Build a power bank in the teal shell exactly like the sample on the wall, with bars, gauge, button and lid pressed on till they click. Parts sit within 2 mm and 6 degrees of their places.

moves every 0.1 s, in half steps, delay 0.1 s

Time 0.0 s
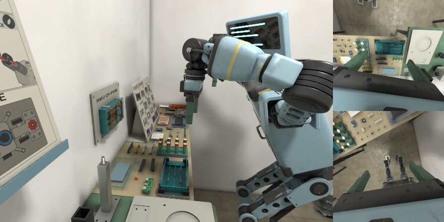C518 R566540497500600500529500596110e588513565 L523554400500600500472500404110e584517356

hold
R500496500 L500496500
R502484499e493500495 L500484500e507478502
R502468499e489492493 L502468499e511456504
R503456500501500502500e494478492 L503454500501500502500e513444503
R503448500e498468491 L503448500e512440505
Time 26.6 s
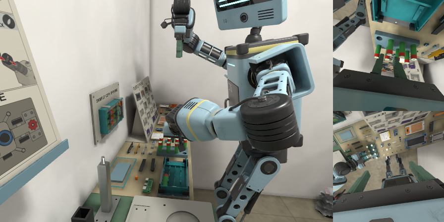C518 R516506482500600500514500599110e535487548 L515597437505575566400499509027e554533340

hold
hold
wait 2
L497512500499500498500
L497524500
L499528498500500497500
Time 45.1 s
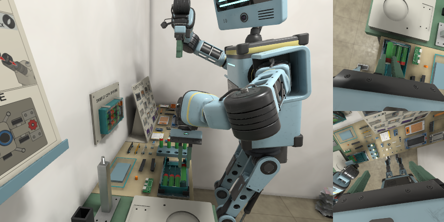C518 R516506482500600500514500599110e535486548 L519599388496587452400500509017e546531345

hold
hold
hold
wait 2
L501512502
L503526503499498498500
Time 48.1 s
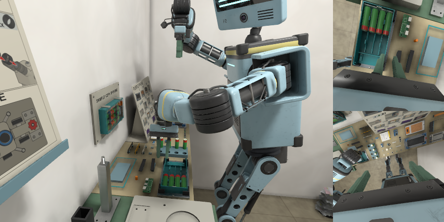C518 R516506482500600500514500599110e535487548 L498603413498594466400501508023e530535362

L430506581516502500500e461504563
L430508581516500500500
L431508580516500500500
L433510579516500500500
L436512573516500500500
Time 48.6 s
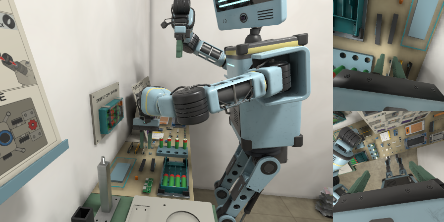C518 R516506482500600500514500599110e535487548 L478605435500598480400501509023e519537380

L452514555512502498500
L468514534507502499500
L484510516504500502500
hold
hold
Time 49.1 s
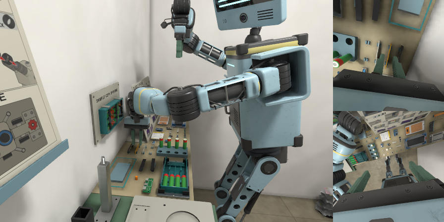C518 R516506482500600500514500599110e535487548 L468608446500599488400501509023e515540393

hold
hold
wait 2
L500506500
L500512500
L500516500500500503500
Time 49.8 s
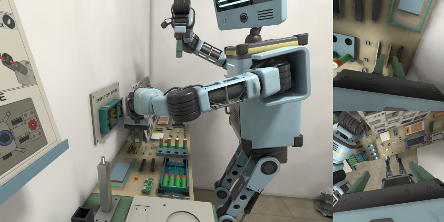C518 R516506482500600500514500599110e535487548 L469610446500599488400501509023e515541393

L500514500500498503500
L501508502
hold
hold
L500500500500500500477
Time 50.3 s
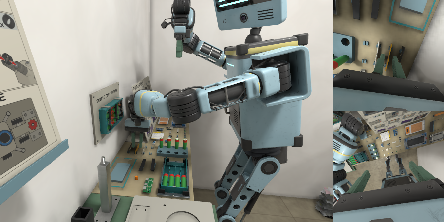C518 R516506482500600500514500599110e535487548 L469612446499599488400500508023e516542394

hold
hold
hold
hold
hold
L499488498
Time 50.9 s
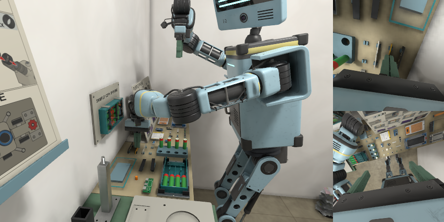C518 R516506482500600500514500599110e535487548 L469612446499599488400500508001e516542394

L502474496500504500500
L515460480498516501500
L532456461498532501500e510468437
L550464438498552501500
L561474424498566501500
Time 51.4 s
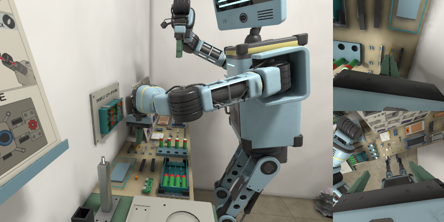C518 R516506483500600500514500599110e535487548 L473603440495599488403499526001e518535380

L566484417496570501500
L568490416496572501500
L568496416498574501500
L568496416497574503500
L569498417496572501500
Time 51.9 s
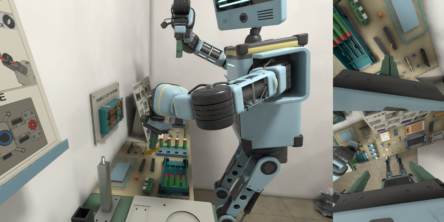C518 R516506482500600500514500599110e535487548 L492599418485599492442498581001e537530352

L566500420496570501500
L563502425498568501500
L558504432498562501500
L540506451498544501500
L522508474498526501500
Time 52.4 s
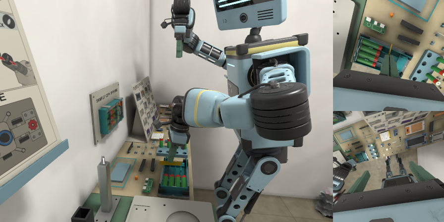C518 R516506482500600500514500599110e535487548 L509599397481598500500500600001e563525335

L511506488499512498500
L503504495
L500502497500500500500
hold
hold
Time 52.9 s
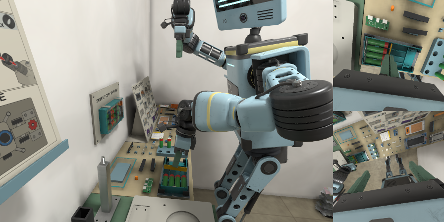C518 R516506482500600500514500599110e535487548 L511600395481598502509500600001e565524334

hold
hold
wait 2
L497504500
L496508498500500497500
L499508498
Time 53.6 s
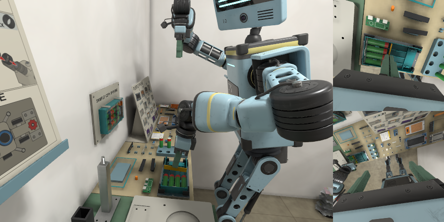C518 R516506482500600500514500599110e535487548 L511601394482598502509500600001e565525334

L500506500
L500504500
L500506500497500500500
L501510502
L500514500499500496500
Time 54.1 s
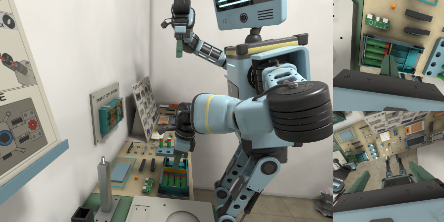C518 R516506482500600500514500599110e535487548 L511603395482598501509501600001e563525335

L499512498501500492500
L497510500501500489500
L498506494
L500502490
hold
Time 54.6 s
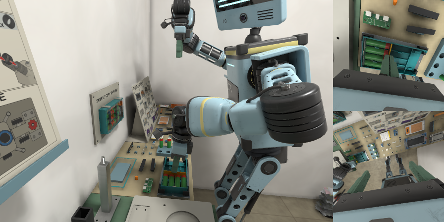C518 R516506482500600500514500599110e535487548 L510606393488599501509500600001e562526335

hold
hold
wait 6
L498504501
L498508501
hold
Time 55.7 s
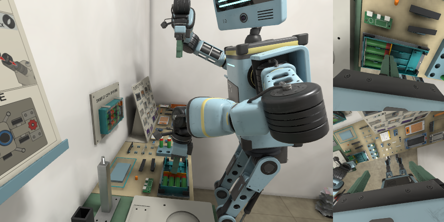C518 R516506482500600500514500599110e535487548 L510606393488599501509500600001e562526335

L500502500
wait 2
L500504500
L498508501
hold
L500502500
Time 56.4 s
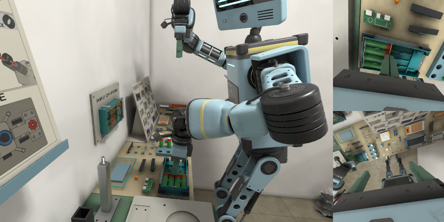C518 R516506482500600500514500599110e535487548 L510608393488599501509500600001e561527336

hold
hold
L500500500500500500511
hold
hold
hold
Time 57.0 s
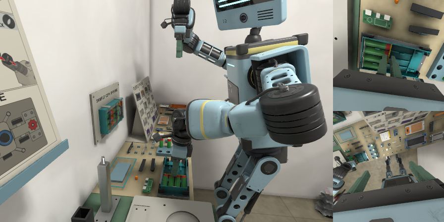C518 R516506482500600500514500599110e535487548 L510608393488599501509500600012e561527336

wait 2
L500494500
L500486503500498500515
L503482516498488504500
L508480532495474507500
L515480553492456509500
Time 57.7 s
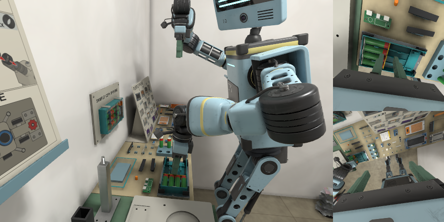C518 R516506482500600500514500599110e535487548 L511604397486599498499502600027e560527337

L518480568490442510500
L520482577489436512500e409526562
L519484580489434515500e398530581
L522484583487430516500
L526484585487428516500
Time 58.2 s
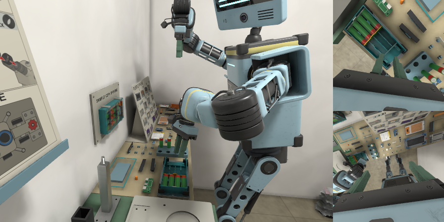C518 R516506482500600500514500599110e535487548 L517600418481595477442508581027e535535355

L524482586487428516500e415536630
L527486586489428515500e421506637
L527488584489430515500e431476637
L525492578487434513500e448466628
L519496564490446510500e466466603
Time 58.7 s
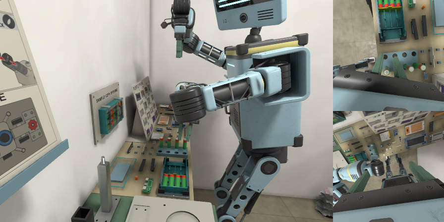C518 R516506482500600500514500599110e535487548 L523596440489590457406505533027e517538385

L514504543495464507500e481472568
L508506522498480504500e491482536
L504502507500492503500e499492514
hold
hold
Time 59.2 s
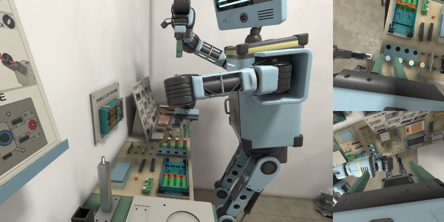C518 R516506482500600500514500599110e535486548 L526596448496587451400500509027e512531402

hold
hold
hold
hold
L501512504e496492508
L501524507e496484517
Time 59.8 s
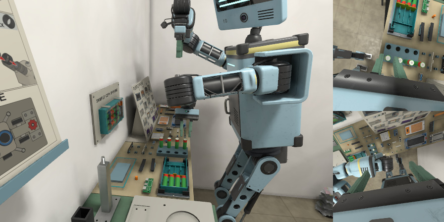C518 R516506482500600500514500599110e535487548 L526597448496587452400500509027e512531401

L499526506e497488515
L500524503501500502500e498494510
L500516500e498498504
hold
hold
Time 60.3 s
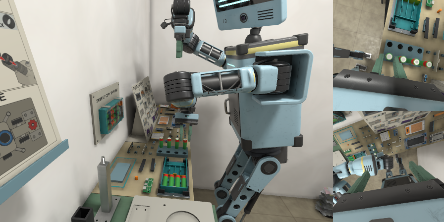C518 R516506482500600500514500599110e535487548 L525602449495588452400499509027e511529405

L502500499500500500473
hold
hold
hold
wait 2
L500484500e498476504
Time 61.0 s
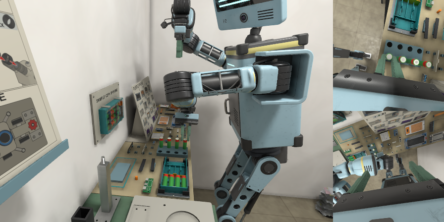C518 R516506482500600500514500599110e535487548 L526602449495588452400499509017e511529405

L497468497502500499500e496454498
L492464481513500497500e502454455
L484472461526500497500e514480398
L475480445539500497500
L472490435545500494500
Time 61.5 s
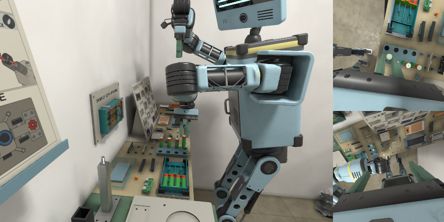C518 R516506483500600500514500599110e535487548 L522595442497595469400500509017e515521385

L471494430549500493500
L470496432550500492500
L468496430552500494500
L466496427555500494500
L465498423555500494500
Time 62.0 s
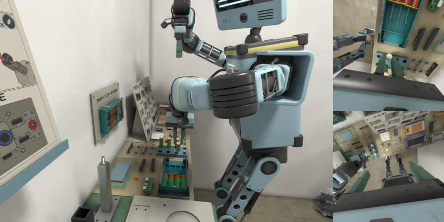C518 R516506482500600500514500599110e535487548 L514593422502598517400501509017e545522345

L464502421555500494500
L463506424555500494500
L465512426553500495500
L470520439543500498500
L481526464526500500500
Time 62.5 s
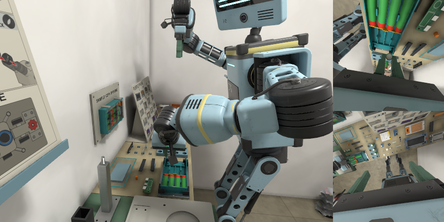C518 R516506482500600500514500599110e535487548 L504596401505579561400500508017e565524334

L493522485513502500500
L497510497
L500502500500500500500
hold
hold
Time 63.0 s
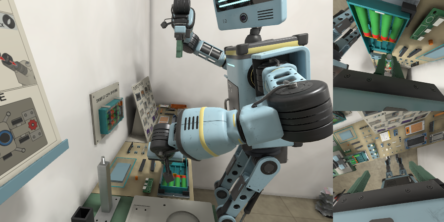C518 R516506482500600500514500599110e535487548 L503599399505575565400500509017e564525335

hold
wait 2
L499508498
L499516496500498500500
L499522496
L499522498
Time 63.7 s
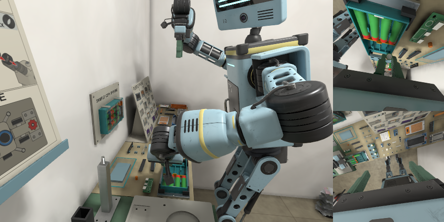C518 R516506482500600500514500599110e535487548 L503601398505575565400500508017e564525335

L500520500
L500516500
hold
L500502500
hold
